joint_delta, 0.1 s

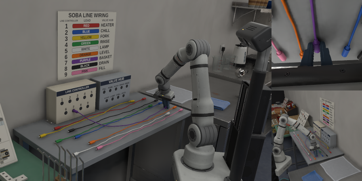R joints 66 15 119 -34 39 86, 179 -469 15, -24 -33 -91, 80 -60 0, 13. Torso joints 370. Base. Camera 436 1271 681, -3 -95 -32, -100 0 9

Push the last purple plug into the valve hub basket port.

R498466500527504415487 B500500500
